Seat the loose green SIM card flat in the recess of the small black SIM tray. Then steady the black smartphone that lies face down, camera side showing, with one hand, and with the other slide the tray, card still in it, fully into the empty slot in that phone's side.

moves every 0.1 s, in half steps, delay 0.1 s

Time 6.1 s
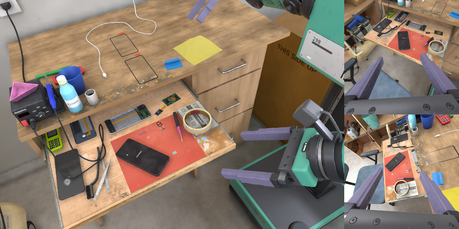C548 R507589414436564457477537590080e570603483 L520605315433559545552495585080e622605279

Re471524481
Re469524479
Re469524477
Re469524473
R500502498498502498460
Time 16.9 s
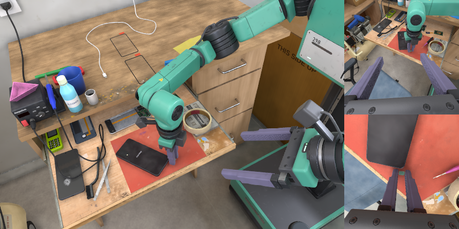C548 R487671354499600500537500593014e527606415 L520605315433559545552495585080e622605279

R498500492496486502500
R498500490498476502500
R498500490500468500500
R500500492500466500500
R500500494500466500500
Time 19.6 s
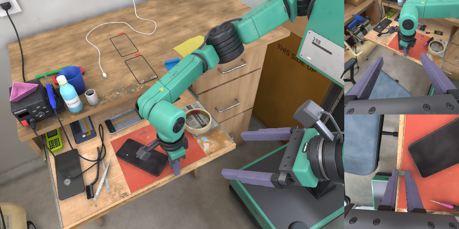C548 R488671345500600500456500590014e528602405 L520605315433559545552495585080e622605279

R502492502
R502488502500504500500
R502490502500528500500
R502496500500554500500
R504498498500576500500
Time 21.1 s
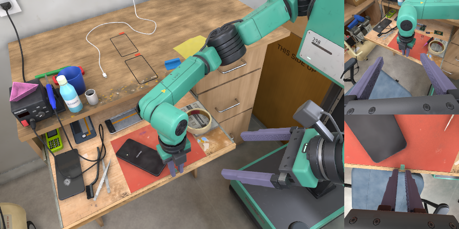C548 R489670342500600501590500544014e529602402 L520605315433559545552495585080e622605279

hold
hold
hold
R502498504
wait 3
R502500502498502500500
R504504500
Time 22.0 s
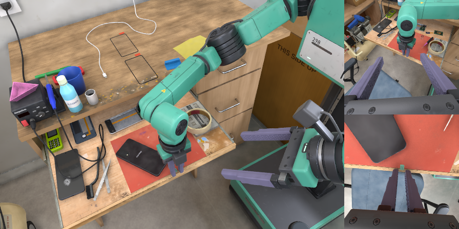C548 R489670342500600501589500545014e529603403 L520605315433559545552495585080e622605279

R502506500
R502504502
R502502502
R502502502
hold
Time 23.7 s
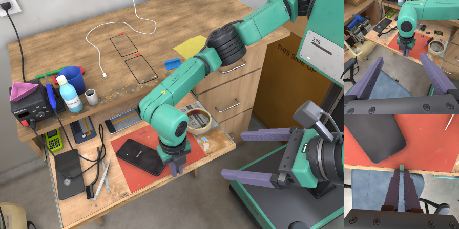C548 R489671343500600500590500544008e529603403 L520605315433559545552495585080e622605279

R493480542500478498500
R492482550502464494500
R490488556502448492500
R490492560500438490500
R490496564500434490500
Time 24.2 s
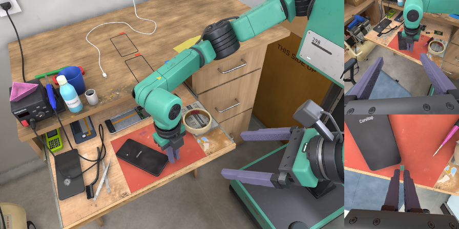C548 R487666353503600501575497566008e526604412 L520605315433559545552495585080e622605279

R490498566498430490500
R488498568498428488500
R488498568500426488500
R488498566500428488500
R488500564498432488500
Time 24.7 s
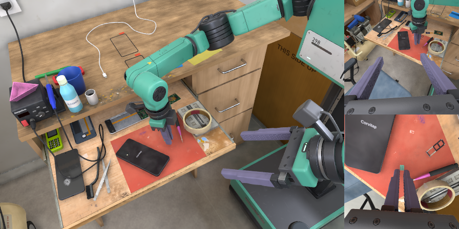C548 R484666371511599505519493598008e524603422 L520605315433559545552495585080e622605279

R490500562498434488500
R490502556498440490500
R492504546496448490500
R495506542496458492500
R495506540498466494500
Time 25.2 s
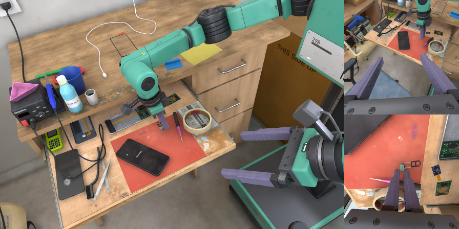C548 R480667386517598510463497593008e524601428 L520605315433559545552495585080e622605279

R495506534498476494500
R497504524498488496500
R498502514500496500500
hold
hold
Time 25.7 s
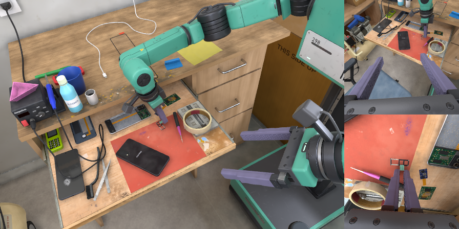C548 R479669393519597512446500584008e524601431 L520605315433559545552495585080e622605279

hold
hold
hold
R504498498
hold
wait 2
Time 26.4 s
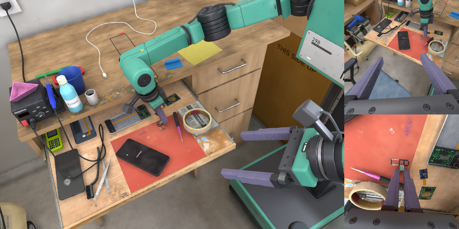C548 R479669393519597512446500584008e524601430 L520605315433559545552495585080e622605279

R498500498500504500500
R496504496502506500500
R496504496502506502500
R498504496500506502500
R500502498500504502500
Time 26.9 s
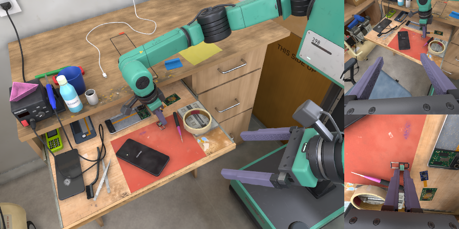C548 R478670392519597512449499586008e524601428 L520605315433559545552495585080e622605279

R502500500500502500507
hold
hold
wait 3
R502496502
R502494502500498500500
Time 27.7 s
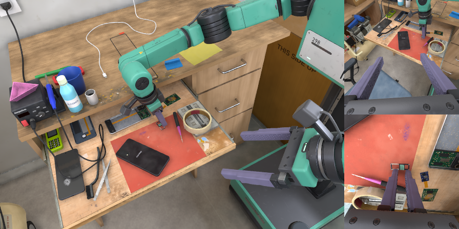C548 R478670392519597512451499587015e524601427 L520605315433559545552495585080e622605279

R500494502498492500500
R500496502498488500500
R500498502498490500500
R502498502500496500500
R502498502
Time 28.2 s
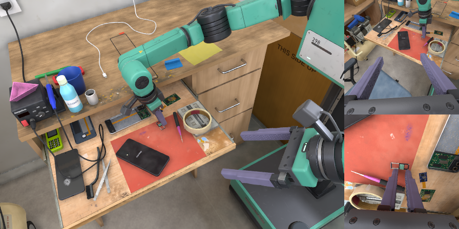C548 R477669392519597512445500584015e524601428 L520605315433559545552495585080e622605279

R502498500500500500497
R502498500500500500496
hold
R502498502500500500497
hold
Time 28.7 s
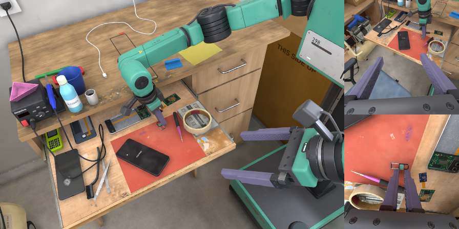C548 R477669392519597513445500584011e524600427 L520605315433559545552495585080e622605279

R502500502500500500497
hold
R504498500
R504498500
R502500502
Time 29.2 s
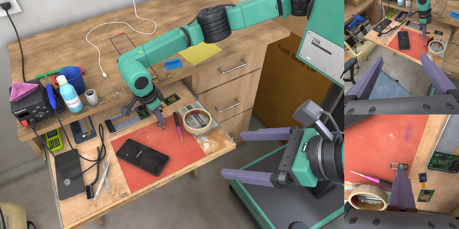C548 R477669392519597513445500584000e524600427 L520605315433559545552495585080e622605279

R502504502
R502504500
R504502500
hold
R504502500
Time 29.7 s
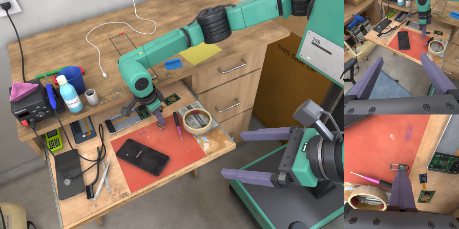C548 R477670392519597513445500584000e524601427 L520605315433559545552495585080e622605279

hold
R504500498
hold
R502500498
hold
R500500498
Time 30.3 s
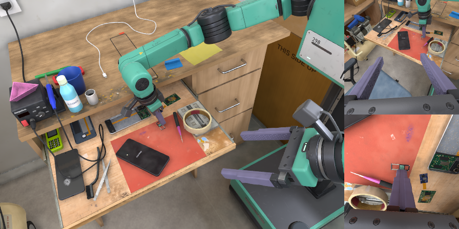C548 R477670392519597513445500584000e524601427 L520605315433559545552495585080e622605279

hold
R500500498
hold
hold
R502496500
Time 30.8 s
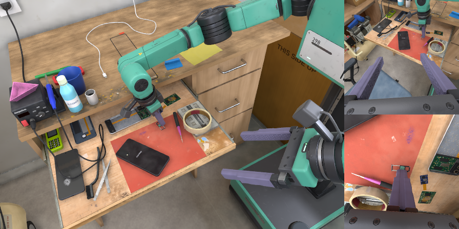C548 R477670391519597513445500583000e524601426 L520605315433559545552495585080e622605279

R502494502
R506490506
R510488510
R510492508
hold
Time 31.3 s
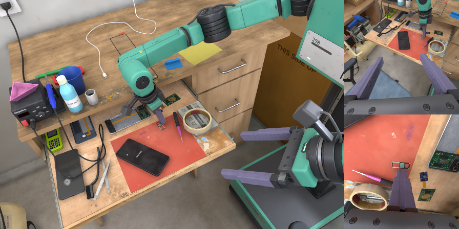C548 R478669392519597513445500583000e524601428 L520605315433559545552495585080e622605279

hold
hold
R500498500498488500524
R500498498498470500500
R500496496496446502500
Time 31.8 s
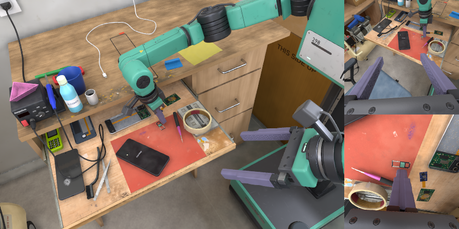C548 R478669392518597513440501580003e524601429 L520605315433559545552495585080e622605279

R500496492496426502500
R500498492496416500500
R498496492494414500500
R498496492494410500500
R500496492494408502500
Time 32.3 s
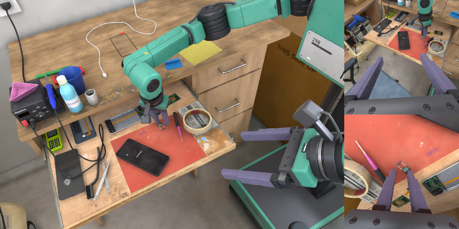C548 R477668390506598518402502521024e524600430 L520605315433559545552495585080e622605279

R498498492494408502500
R500498494494414500500e505506522
R500498494496434498500
R500498498498456500500
R502498498498478500500
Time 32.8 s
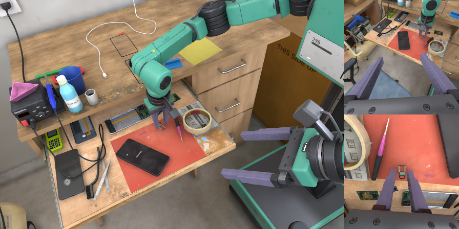C548 R476668388493599513413500450024e525600437 L520605315433559545552495585080e622605279

R502498500
R500498500500500500500
R500498502
hold
R502504502
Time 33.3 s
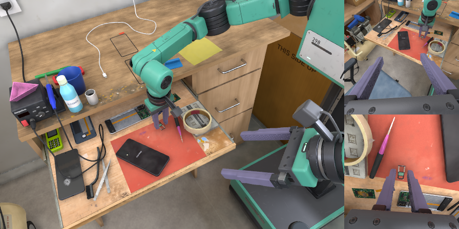C548 R476668388493599512416500445024e525600437 L520605315433559545552495585080e622605279

R502512500
R502514500
R502510500
R502506502
R502502502
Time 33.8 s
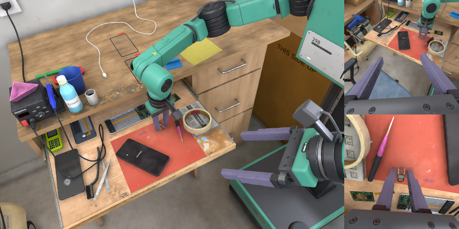C548 R476671387493599512416500445024e525601437 L520605315433559545552495585080e622605279

hold
R502502502500498500497
R502502502500498500496
R502502502500500500500
hold
R502502500500500500497
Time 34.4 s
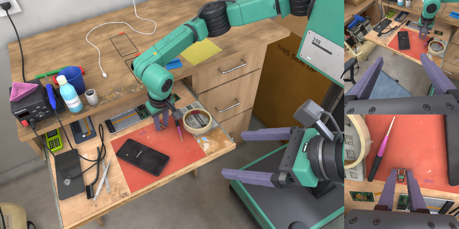C548 R476671387492599512417500445020e525601437 L520605315433559545552495585080e622605279

hold
R502502500500500500497
hold
R500502502500500500497
hold
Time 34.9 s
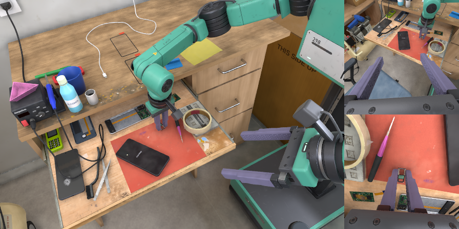C548 R476671387492599512417500445015e525601437 L520605315433559545552495585080e622605279

hold
R502502500500500500496
R502502500500500500509
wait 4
R502498502 L494506506500498498500
R502494502500502500500 L486514512498496498460
R500488500500510500500 L475526525496494496460
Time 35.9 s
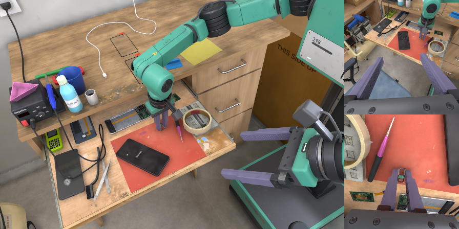C548 R476671387492599512417500445015e525601437 L519605316433559545552494585080e621605279

R498482500500524500500 L465536533496490492460
R498484500500544500500 L455550542496488490460
R500486500500562500500 L448558548496486488460
R500488500500574500500 L442562552494484488469
R498488498500578502500 L442562554494484488500
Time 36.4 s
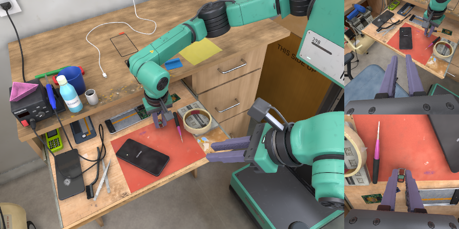C548 R476668387497599514404500473015e524600434 L508617325434566536543494590002e610607282

R498490500500578502500 L444562552494484490500
R498492498500578500500 L446560550494482490500
R496494498500576500500 L444560550494482490500
R494498496500574500500 L442562550494482490500
R494498496500574502500 L444562550494484492500
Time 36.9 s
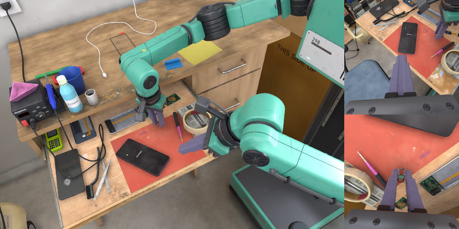C548 R475666387506599513410500543015e523599429 L492634338437574523529495596000e592609293

R494498496500576502500 L448560550494484492500
R494498496500576502500 L451556544494484492500
R494498494500578500500 L457554535496486492500
R494498494500578500500 L465552523496488494500
R494498494500578500500 L474550513496492496500
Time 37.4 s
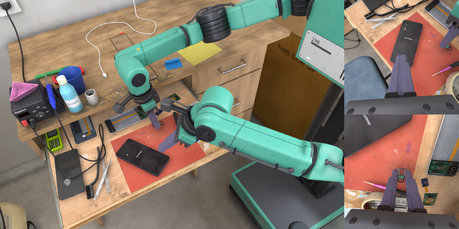C548 R472666386513599505460500592015e523599424 L478650350442581510515499599000e577608311

R494496496500578502500 L482544507498494498500
R494496494500576502500 L486540502
R494498496500576500500 L488538500
R496498496500576500500 L490536500
R496498496500578500500 L492532500
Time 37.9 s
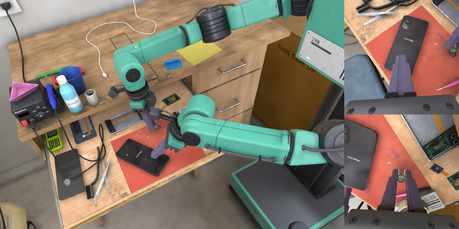C548 R469666384513599496530500595015e523599425 L472662353443582506510500599000e573607321

R494498494500578500500 L496524500
R494498494500580500500 L500514500
R494496494500580500500 L502508498
R494498494500578500500 L504506498
R494500496500576500500
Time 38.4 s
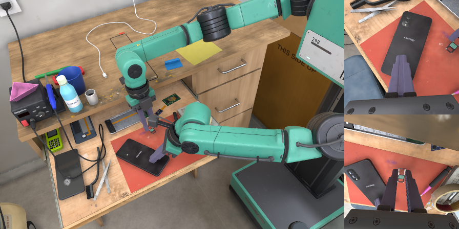C548 R467665383507599488586500551015e524601429 L470668353443582506511500599000e572607326

R492500494500576500500e506514506
R492498494500576498500
R494498494500576500500
R492500494500576500500
R492506496500564500500
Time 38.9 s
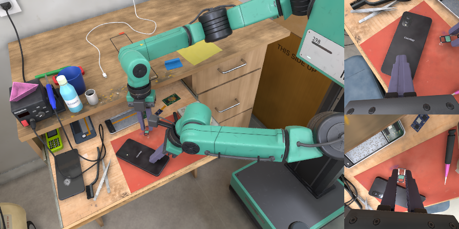C548 R465666382498599486599500483015e525604432 L470668353442582506511500599000e572607326

R494512494500546500500
R494516496500524500500
R496518496500508500500
R498512494
hold
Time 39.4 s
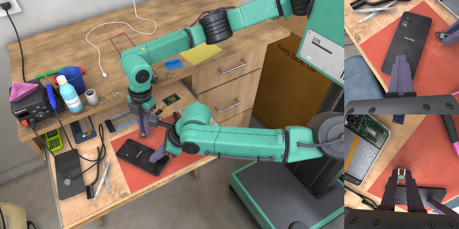C548 R463669381493599488586500450015e525605430 L470668353443582506511500599000e572607326

R500500496
R500500496
hold
hold
hold
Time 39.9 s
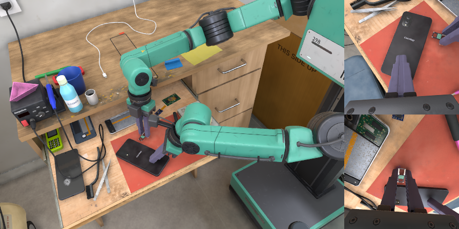C548 R462670380493599488586500450015e525605429 L470668353442582506511500599000e572607326

R500498498
R498498496
R498498492
R498498492
hold
R500500496
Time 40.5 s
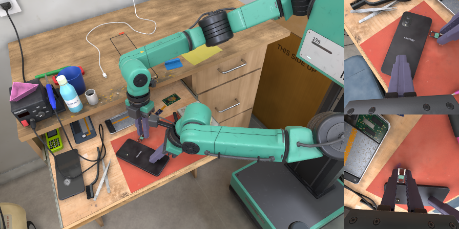C548 R461670378493599488586500450015e525604427 L470668353442582506511500599000e572607326

hold
R502498498
hold
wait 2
R500500498
R500500496
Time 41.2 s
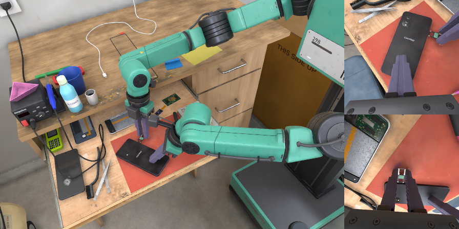C548 R461670378493599488586500450015e525604426 L470668353442582506511500599000e572607326

R500498496
R500498498
R500498498
R500498496
R500498496
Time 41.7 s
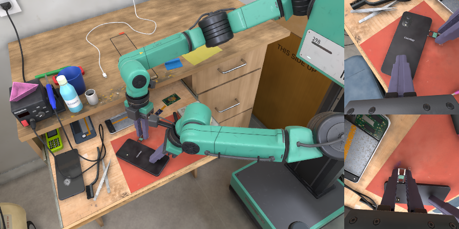C548 R461670378493599488586500450015e525603425 L470668353442582506511500599000e572607326

R500498496
hold
hold
hold
R500500498502500500508
R498500494
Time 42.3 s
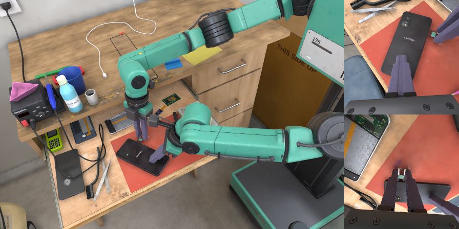C548 R460670377493599488586500450015e525603424 L470668353442582506511500599000e572607326

R498498490
R498498488
R496498490
R498500494500500500510
R500498496500500500507
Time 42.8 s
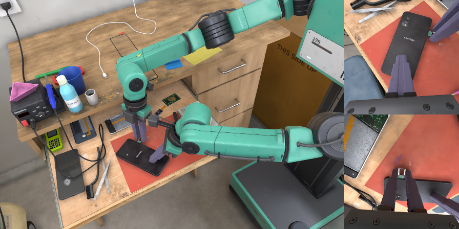C548 R459670375493599489586500450015e524601419 L470668353442582506511500599000e572607326

hold
hold
hold
hold
hold
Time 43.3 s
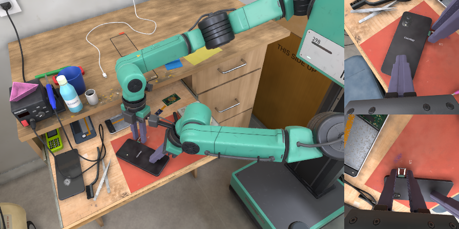C548 R459670374493599489586500450022e524600418 L470668353442582506511500599000e572607326

R506500506502500500500
R508502512504500502500
R511502518508500502500
R515502520510502502500
R513500518508502500500
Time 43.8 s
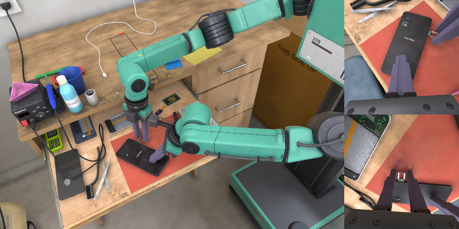C548 R460670377492599493586503450022e524602421 L470668353442582506511500599000e572607326

R510500514506500500500
R506500508
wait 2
R502498500500500500497
R502498500500500500496
hold
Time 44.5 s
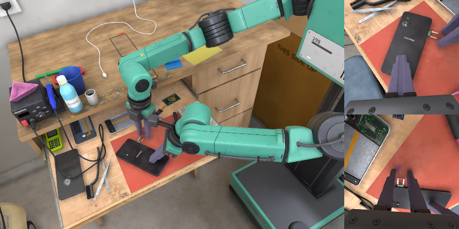C548 R462671379492600496586505449022e524603424 L470668353442582506511500599000e572607326

hold
R502498498500500500497
hold
R502500500500500500497
hold
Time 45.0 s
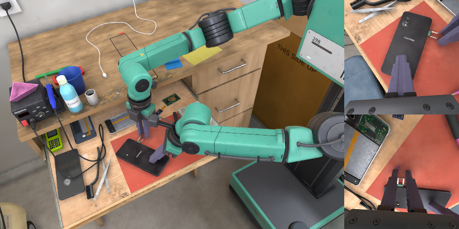C548 R462671379492600496586505449015e524603424 L470668353442582506511500599000e572607326

R502500500500500500497
R502498500
R502498500500500500497
hold
hold
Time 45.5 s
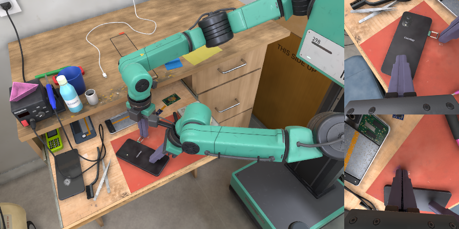C548 R462671379492600496586505449000e524603424 L470668353442582506511500599000e572607326

R500498494
R496498490
R494498486
R491498484
R491500482
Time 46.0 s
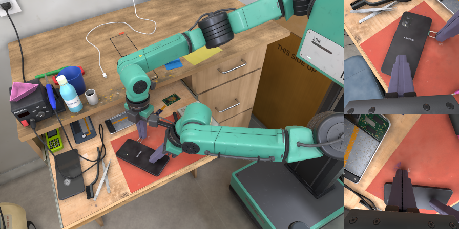C548 R461670377492600496586505449000e524602421 L470668353442582506511500599000e572607326

R493500484
R496498488
R498498492
R500498494
R500498496
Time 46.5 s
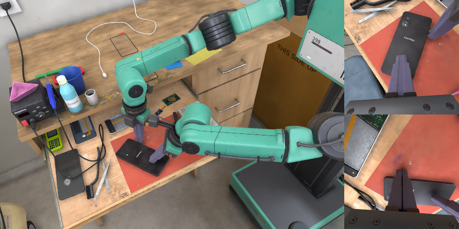C548 R459671374492600496586505449000e524599414 L470668353442582506511500599000e572607326

hold
R500498498
hold
R502498498
hold
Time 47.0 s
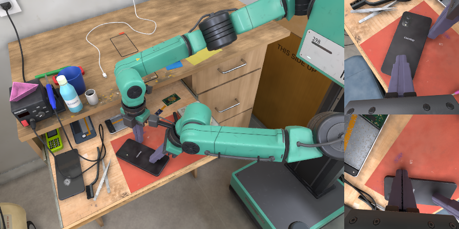C548 R458671374492600496586505449000e524597412 L470668353442582506510500599000e572607326

hold
R504498500 L504502498
R506496504500500500530 L504496498
R508486510 L506484498
R512472512500500502540 L508468498500500500540
R512460512496500510540 L518454499500500500540
